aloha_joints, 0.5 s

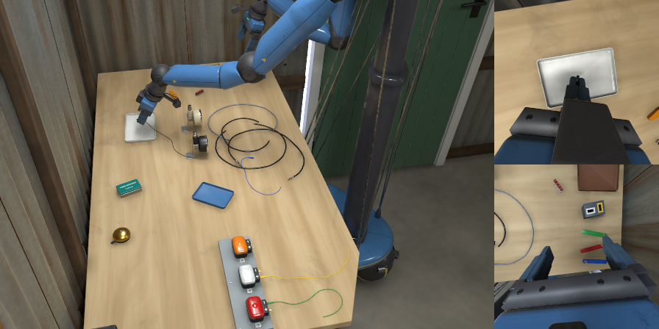R joints -5 -6 130 0 -104 150, 435 -185 194, 34 3 -94, 54 -82 17, 94. L joints 1 31 52 0 -56 5, 707 224 51, 45 1 -89, 8 -100 3, 4. Torso joints 758. Base. Camera -36 1512 1081, 20 -73 -65, -96 -27 1
[0.012, 0.533, 0.908, -0.005, -0.974, 0.082, 0.05, -0.088, -0.113, 2.278, -0.003, -1.817, 2.620, 1.00, 0.758, 0.000, 0.000, 0.000]

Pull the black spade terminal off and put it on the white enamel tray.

[0.012, 0.572, 0.750, 0.000, -0.846, 0.082, 0.21, -0.087, -0.112, 2.276, -0.002, -1.817, 2.620, 1.00, 0.758, 0.000, 0.000, 0.000]
